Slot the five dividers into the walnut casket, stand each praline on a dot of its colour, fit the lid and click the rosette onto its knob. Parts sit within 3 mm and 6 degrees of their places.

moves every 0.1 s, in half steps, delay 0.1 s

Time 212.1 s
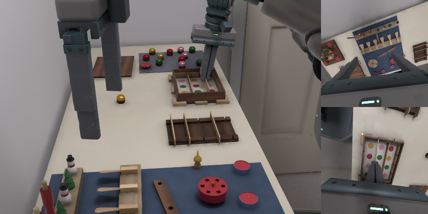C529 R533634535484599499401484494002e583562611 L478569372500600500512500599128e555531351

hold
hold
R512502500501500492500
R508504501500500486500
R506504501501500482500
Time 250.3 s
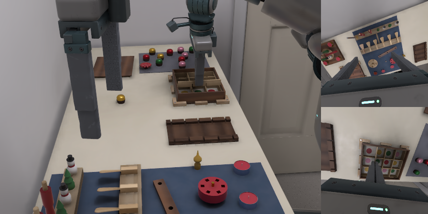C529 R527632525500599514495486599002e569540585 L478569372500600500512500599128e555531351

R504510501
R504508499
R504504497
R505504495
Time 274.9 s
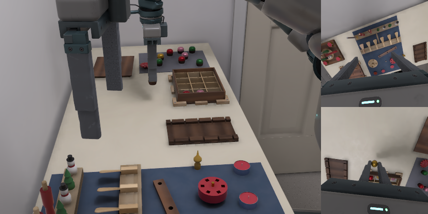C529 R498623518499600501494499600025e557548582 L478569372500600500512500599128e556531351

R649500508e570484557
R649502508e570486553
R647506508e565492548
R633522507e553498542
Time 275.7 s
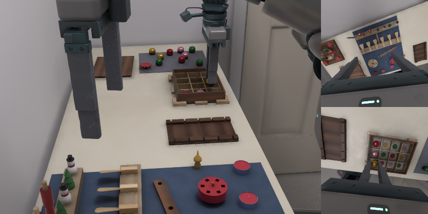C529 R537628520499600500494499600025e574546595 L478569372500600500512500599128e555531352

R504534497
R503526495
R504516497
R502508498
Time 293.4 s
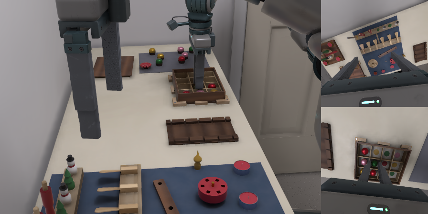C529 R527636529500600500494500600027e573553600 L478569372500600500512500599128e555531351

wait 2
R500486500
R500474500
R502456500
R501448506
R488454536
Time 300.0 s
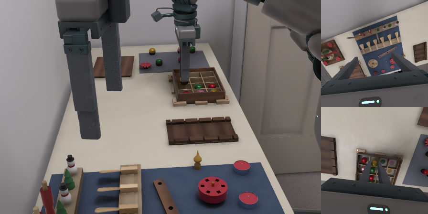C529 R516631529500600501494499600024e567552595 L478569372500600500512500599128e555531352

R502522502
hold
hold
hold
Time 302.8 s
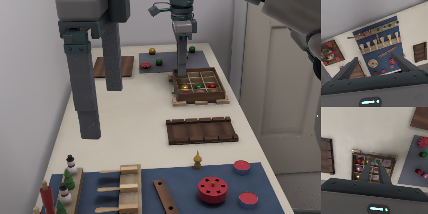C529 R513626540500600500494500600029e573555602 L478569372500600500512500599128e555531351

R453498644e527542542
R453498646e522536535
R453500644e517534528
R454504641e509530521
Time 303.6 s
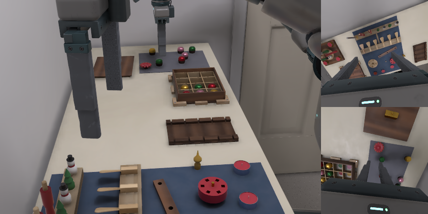C529 R498628583501600499494501600032e579565611 L478569372500600500512500599128e555531351

R493526521
hold
R500506500
hold
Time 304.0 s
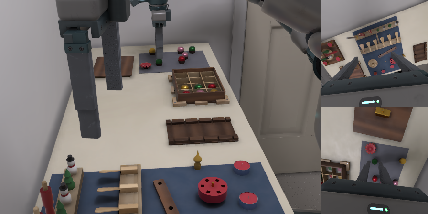C529 R497633589501600500494500600032e578568612 L478569372500600500512500599128e556531351

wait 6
R502498498
hold
hold
R500508498500500502495
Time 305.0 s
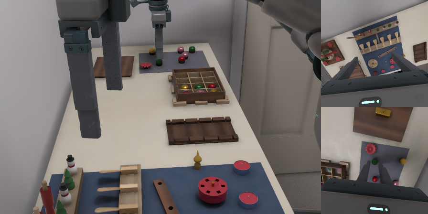C529 R497633588500600500494500600032e578568612 L478569372500600500512500599128e555531351

R498520498
R498524500
R498518500
R500510500
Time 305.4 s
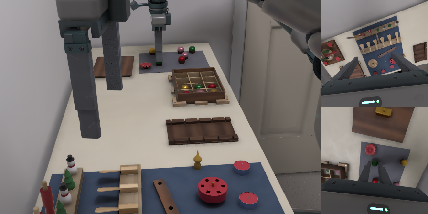C529 R496636588500600500494500600027e578570612 L478569372500600500512500599128e555531351

hold
hold
R502498500500502500497
hold
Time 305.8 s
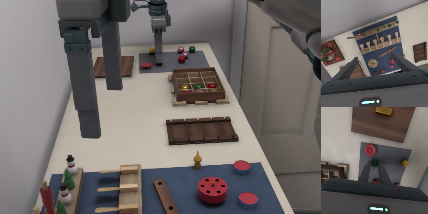C529 R496637588500600500494500600025e578570613 L478569372500600500512500599128e555531351

hold
hold
R502480500e497486492
R503460495
R507436483
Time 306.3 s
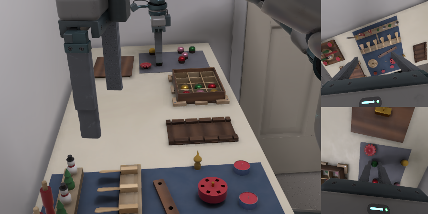C529 R496637588500600500495500600025e578570612 L478569372500600500512500599128e555531351

R517426465
R528434437
R538452411e501466484
R545472393e499468484
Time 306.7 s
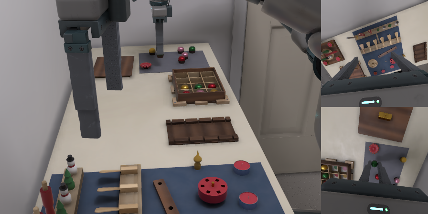C529 R498625582499600500495500600025e579564610 L478569372500600500512500599128e555531351

R550486384e495470481
R552494382e491472479
R552498382e486472476
R552500382e481472473
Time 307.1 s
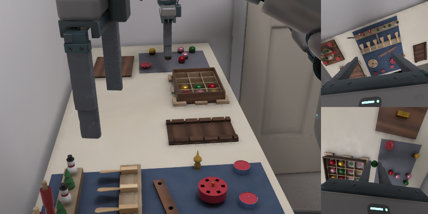C529 R505623566499600501495499600025e579560608 L478569372500600500512500599128e555531352

R550506384e475472470
R546520395e473480472
R538534411
R527550441
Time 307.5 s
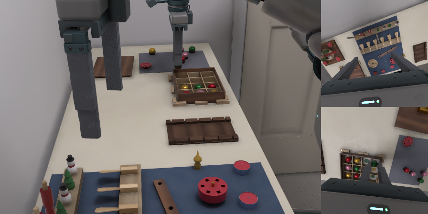C529 R513624547499600501495499600025e576555604 L478569372500600500512500599128e555531351

R515556469
R507550491
R502538500
hold
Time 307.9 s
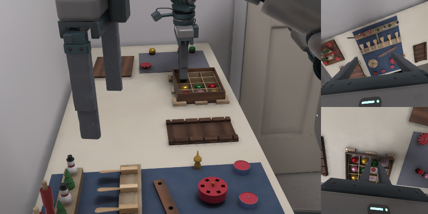C529 R516633539500600500495500600025e572557602 L478569372500600500512500599128e555531351

R502510500
hold
hold
hold
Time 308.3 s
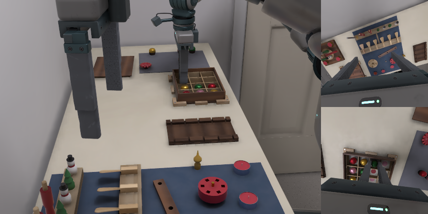C529 R516636539500600500495500600025e572557603 L478569372500600500512500599128e555531351

hold
hold
R502498502
R501498504
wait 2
R502498502
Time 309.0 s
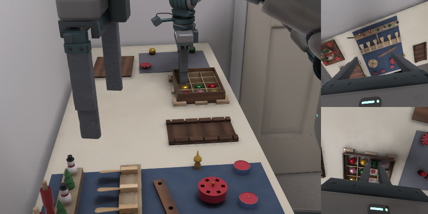C529 R516636540500600500495500600025e572558603 L478569372500600500512500599128e555531351

hold
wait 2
R502498500500500500503
hold
hold
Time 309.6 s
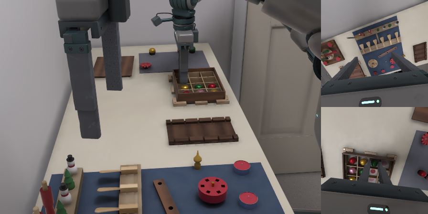C529 R516636540500600500495500600028e572558603 L478569372500600500512500599128e555531351

hold
R502486500
R502474500
R502456500e507480491
R501448506500498500500e511478494
R503454540500494500500e526494512
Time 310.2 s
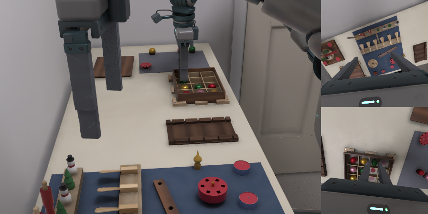C529 R516631540500600500495500600028e574555602 L478569372500600500512500599128e555531351

R505468580500490500500e542518536
R506486621500486500500e560540557
R508494645500482500505e567552564
R507498655502478500500e569554562
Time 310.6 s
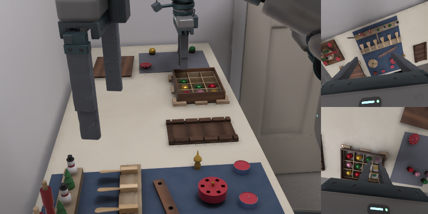C529 R516626550500600500490500600028e580557607 L478569372500600500512500599128e555531351

R510498657502476500500e566556556
R507502655502476500500e558554547
R508508647502478500500e553550540
R506522623502482500500
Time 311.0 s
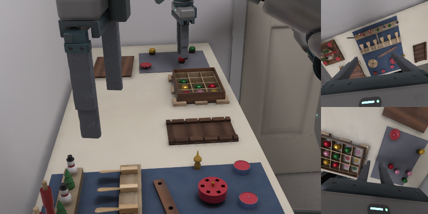C529 R517626578500600499476501597033e594569619 L478569372500600500512500599128e555531351

R505532590502488502500
R503534552502492500500
R502528522
R501516506
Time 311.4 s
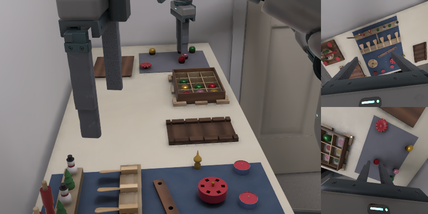C529 R518631592500600499469501595033e597574622 L478569372500600500512500599128e555531351

hold
hold
hold
hold
hold
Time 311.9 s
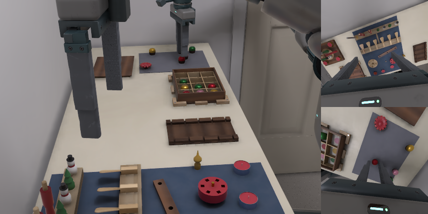C529 R518633593500600500469500595033e597575622 L478569372500600500512500599128e555531351

hold
R500508500500530502495
R498520500500554502500
R498524502500554502500
R498518500
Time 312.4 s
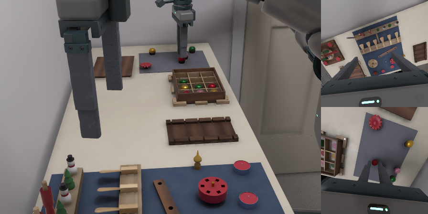C529 R518636593500600500489500599028e598576622 L478569372500600500512500599128e555531351

R500508500500512500500
hold
R502500500500500500497
hold
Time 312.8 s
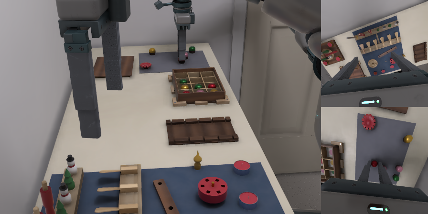C529 R517637593500600500495500600025e597576622 L478569372500600500512500599128e555531351

hold
hold
hold
R502480498e497484494
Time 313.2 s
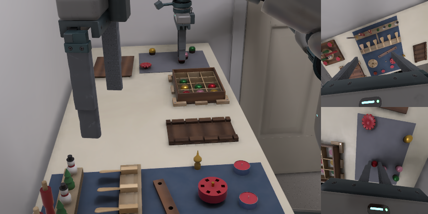C529 R517637594499600500494500600025e597576623 L478569372500600500512500599128e555531351

R503460495
R505436481
R508426462
R513434431
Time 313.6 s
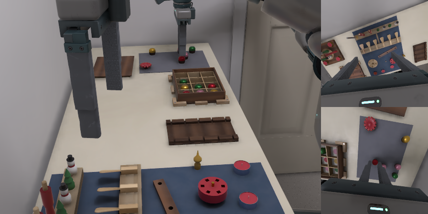C529 R518631592499600500494500600025e598574622 L478569372500600500512500599128e555531351

R519450404e476456476
R523472383e471456472
R524486374e467456469
R526496372e460458466
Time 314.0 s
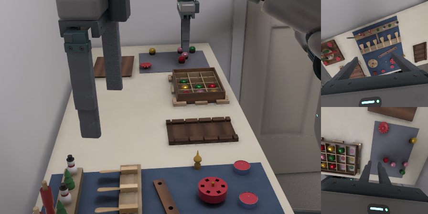C529 R520623577499600501494499600025e595567618 L478569372500600500512500599128e555531351

R525498370
R525500370
R524506372
R524520385e448466456
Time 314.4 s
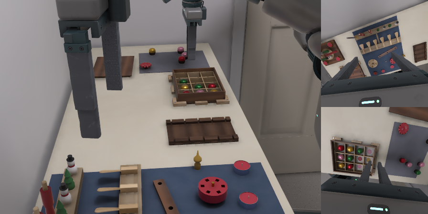C529 R524623553499600501494499600025e587558611 L478569372500600500512500599128e555531351

R518536402e451474461
R514550435
R509556466
R504550489
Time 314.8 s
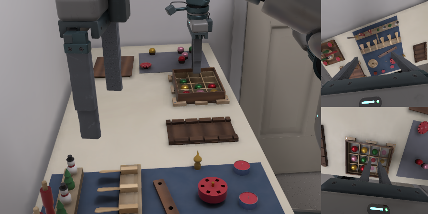C529 R527629541500600501494499600025e581555607 L478569372500600500512500599128e555531351

R502538500
R502522502
hold
hold
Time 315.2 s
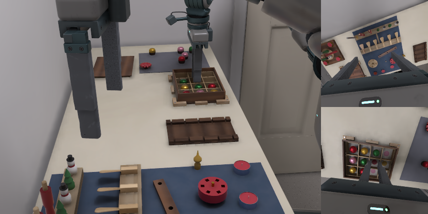C529 R527635541500600500494500600025e579558607 L478569372500600500512500599128e555531351

hold
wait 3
R500486500
R500474500
R502456500
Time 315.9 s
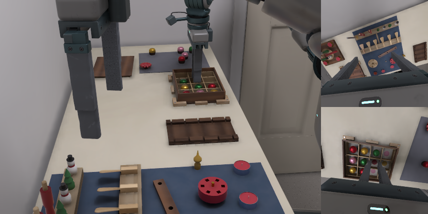C529 R527635541500600500494500600025e579558607 L478569372500600500512500599128e555531351

R501448506
R494454539e526496510
R487468579e539516528
R479484621e550538545
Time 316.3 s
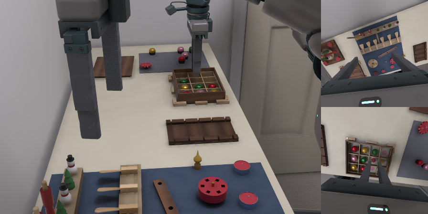C529 R526627543499600500494500600025e581556607 L478569372500600500512500599128e555531351

R477492644500500500507e555550550
R477498654e554552548
R475500656
R475504654
